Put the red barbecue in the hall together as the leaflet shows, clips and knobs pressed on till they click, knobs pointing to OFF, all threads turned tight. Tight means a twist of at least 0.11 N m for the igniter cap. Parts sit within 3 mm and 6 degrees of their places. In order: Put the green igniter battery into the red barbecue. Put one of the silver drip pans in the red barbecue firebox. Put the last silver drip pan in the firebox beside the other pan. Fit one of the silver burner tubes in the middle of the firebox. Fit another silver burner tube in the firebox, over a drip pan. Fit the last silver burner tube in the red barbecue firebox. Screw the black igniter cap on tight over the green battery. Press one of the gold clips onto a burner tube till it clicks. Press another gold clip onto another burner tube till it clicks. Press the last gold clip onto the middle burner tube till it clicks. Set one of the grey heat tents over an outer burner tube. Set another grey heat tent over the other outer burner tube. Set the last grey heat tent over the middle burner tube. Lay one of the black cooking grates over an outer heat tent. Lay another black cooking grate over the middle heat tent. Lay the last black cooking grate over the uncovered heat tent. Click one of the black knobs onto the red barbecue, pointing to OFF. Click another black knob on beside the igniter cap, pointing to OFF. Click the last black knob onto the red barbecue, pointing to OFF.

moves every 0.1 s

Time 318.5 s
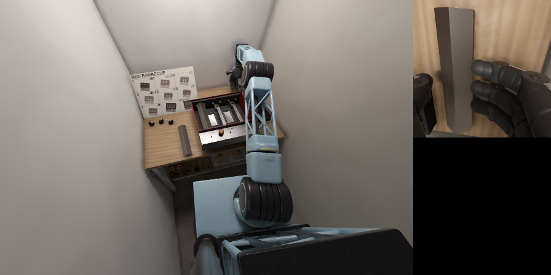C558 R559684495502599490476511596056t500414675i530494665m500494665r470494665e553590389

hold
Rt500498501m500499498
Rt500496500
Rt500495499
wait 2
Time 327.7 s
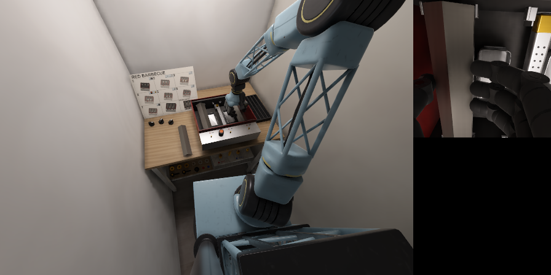C557 R543671412505600504403506476049t500421675i530493664m500493664r470493664e561517334

R500499500
Rt500515502i500495495m500495495r500495495
Rt500521502i500493494m500493494
Rt500526502i500491493m500491493r500493494
Ri500490493m500490493r500490493
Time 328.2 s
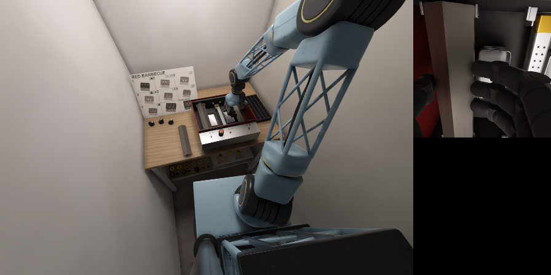C558 R543671412505600504403506476049t500422674i530494664m500494664r470494664e561517334

Rm500490493r500490493
Rt500518503i500492496m500492496r500492496
Rt500504504i500493498m500493498r500493498
Ri500494499m500494499r500494498
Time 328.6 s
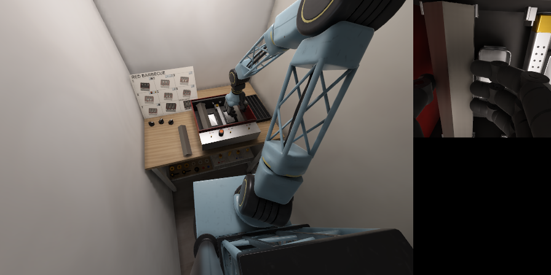C557 R543671412505600504403506476050t500419675i530492664m500492664r470492665e561517334

Rt500504503i500496500m500496500r500495499
R501500500t500498501i500499501m500499501r500498500
Rt500493499i500502501m500502501r500501500
Rt500488496i500504500m500504500r500504500
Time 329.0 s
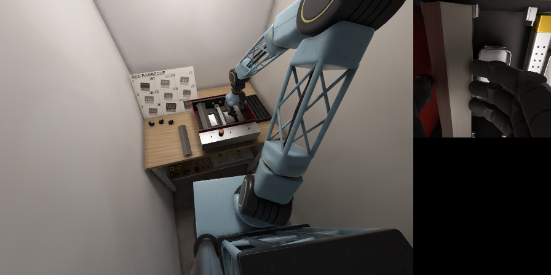C557 R543671412505600504403506476052t500416676i530491665m500491665r470491665e560516334

Rt500495497
R500501500i500504500r500502501
Rt500502500i500501500
Rt500504501i500499500m500499500
Rt500504502m500499500
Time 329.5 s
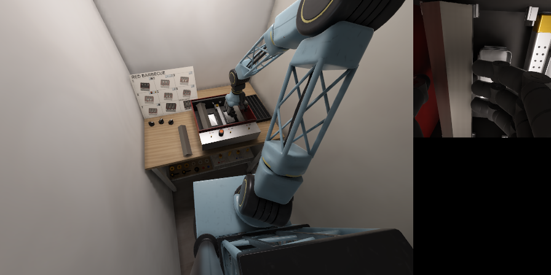C558 R543671412505600504403506476060t500412673i530495665m500495665r470495666e560517334

Rt500504502
Rt500504502
R500492500
R500482500
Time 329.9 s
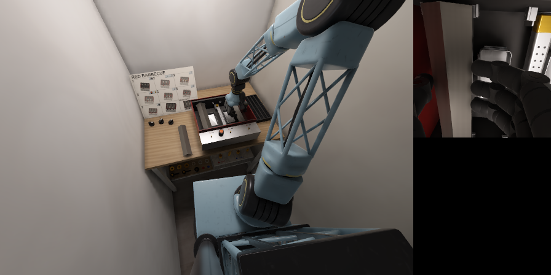C558 R543670412505600504403506476054t500416675i530494665m500494665r470494666e560516334

R500466500
R499453499
R482458492
R460474481500500499500
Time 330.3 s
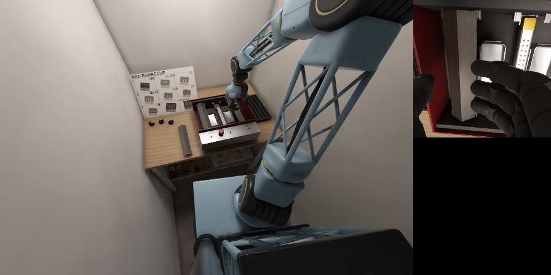C557 R541654411505600504403506477054t500417676i530494665m500494665r470494666e558510323

R443491474499499498500
R438497471499499497500
R439499471500500497500
R438500471500500498500
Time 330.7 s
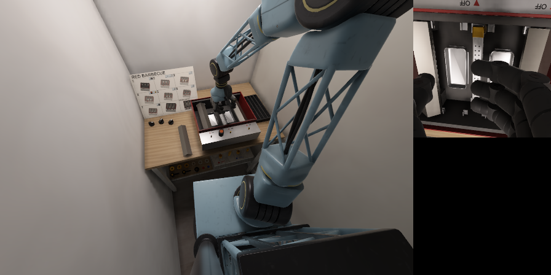C558 R517652400509600504403509476054t500417676i530494665m500494665r470494666e547507318

R438500471500499498500
R439501471500499497500
R439500471500500497500
R438500471500500498500
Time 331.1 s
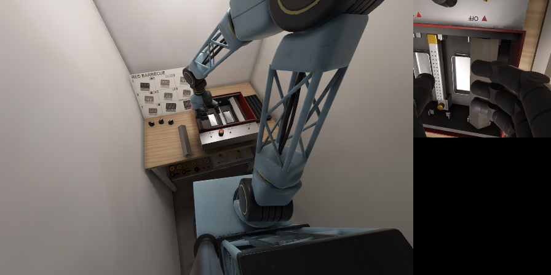C557 R491652388513599505404514476054t500417676i530494665m500494665r470494666e537507317

R438501472500499498500
R438503472500499498500
R439508472500500498500
R442516472499500498500
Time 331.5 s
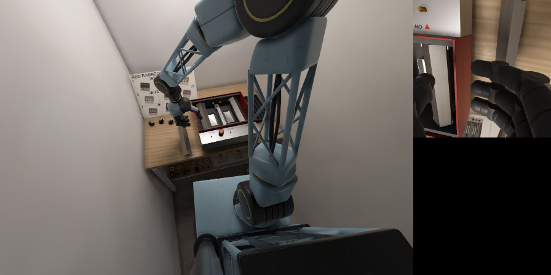C557 R466653376516599505405517475054t500417676i530494665m500494665r470494666e525509320

R451530477
R461545482500499499500
R477555489
R490557495
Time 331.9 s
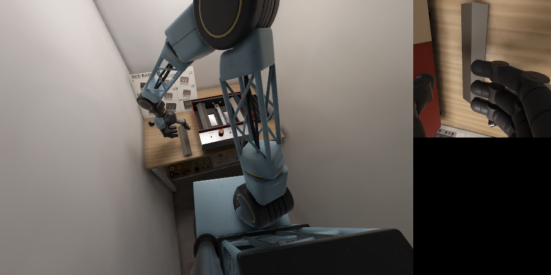C558 R449670368519598505405520475054t500417676i530494665m500494665r470494666e509519331

R500549499e482523525
R502536500
R502520500
R501508500
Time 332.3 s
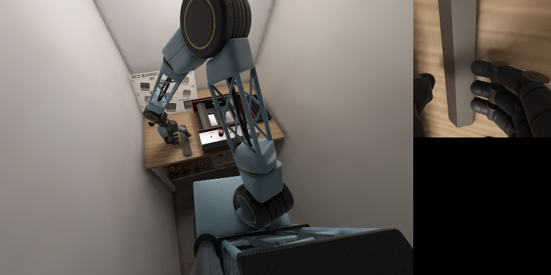C558 R449686368519598505405519475053t500417676i530494665m500494665r470494666e503527339

hold
hold
hold
Rt500496500i500498498m500498498r500498498
Rt500498501
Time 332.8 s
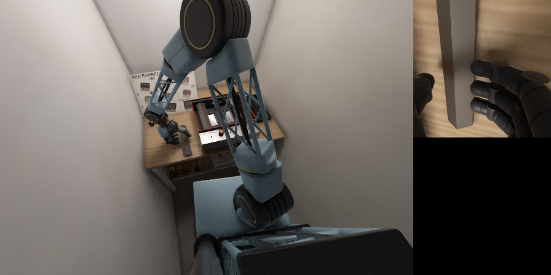C557 R449686368518598505405519475055t500415676i530493664m500493664r470494665e503527339

Rt500498501
Rt500496500
Rt500494499
Rt500494499
Rt500496499
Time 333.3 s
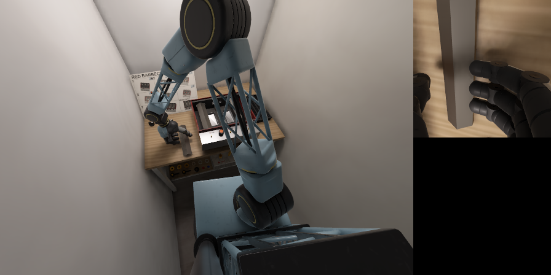C557 R449686368518598505405519475060t500409676i530492664m500492664r470493664e503527339

hold
hold
R500507500
R500514500
R500518500
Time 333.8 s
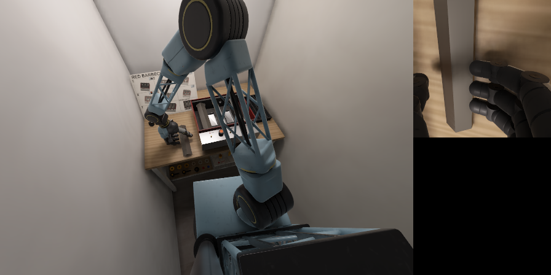C557 R449689368518598505405519474061t500408675i530492664m500492664r470493664e501528340

R500517500
R501513500
R500510500
R500505500
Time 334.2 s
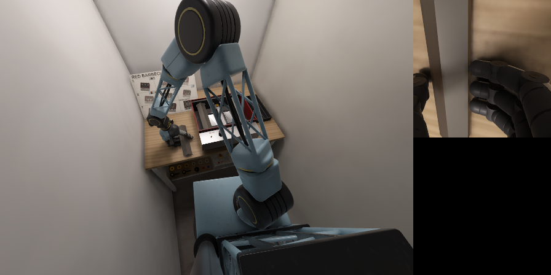C558 R449695368518598505405519475061t500408675i530492663m500492663r470492663e499532342

hold
Ri500502501m500502501r500502501
Ri500502502m500503502r500503502
Rt500503500m500502502
Ri500497496m500497496r500498496
Rt500504500i500496496r500497496
Rt500506500i500496495m500496495r500496495
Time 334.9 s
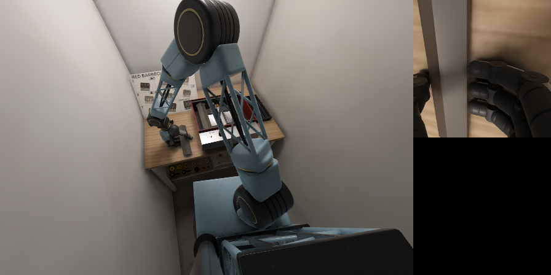C558 R449695368518598505405519475056t500411675i530490660m500490660r470490660e498532342

Rt500506500i500498498m500498498r500498498
Rt500506499i500500499m500500501r500500501
Rt500507500i500501501
Rt500511501i500501502m500501502r500501502
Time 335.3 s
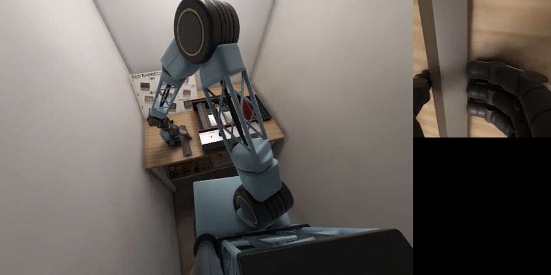C557 R449695368518598505405519475052t500414674i530489659m500489660r470489660e498532342

Rt500516502
Rt500522504
Rt500526504i500498500m500499499r500498499
Ri500496498m500496497r500496498
hold
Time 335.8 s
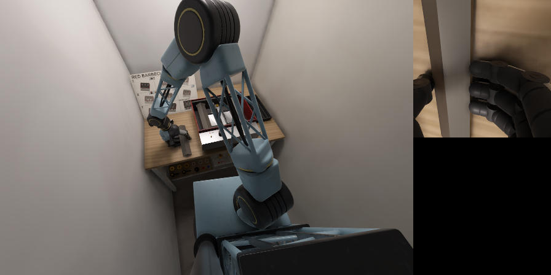C557 R449695368518598505405519475050t500419674i530492662m500492662r470492662e498532342

R499500500t500515502i500496496m500496497r500496497
R499492500t500522503i500494494m500493495r500493495
R500481500t500526503i500492493m500491493r500491493
R500464500i500491493
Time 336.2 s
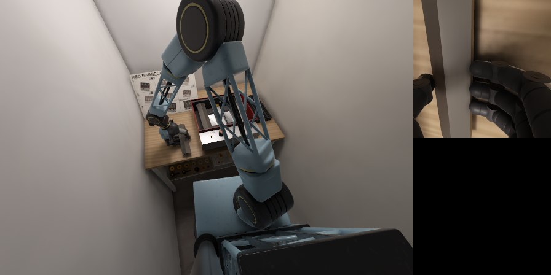C558 R449690368518598505405519475050t500420674i530493662m500493662r470493662e500530341

R501452500i500491493
R503443503
R509441506
R521446514
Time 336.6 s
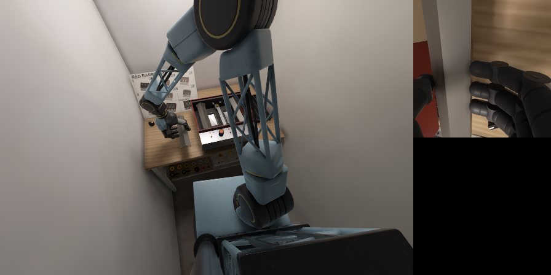C557 R451667370517598505405518474050t500420674i530493661m500493662r470493662e511519331

R534456522
R544471529499501500500
R550484533
R553493535500501499500
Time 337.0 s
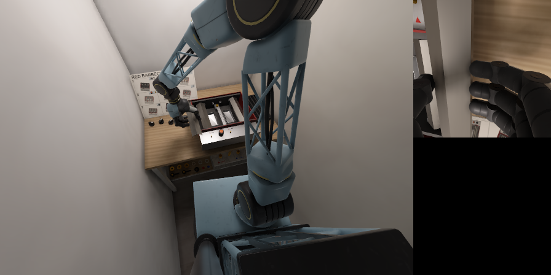C558 R469656382517598505405518475050t500420674i530493661m500493662r470493662e524512325

R554498535
R554499535
R553499535500501499500
R553499535
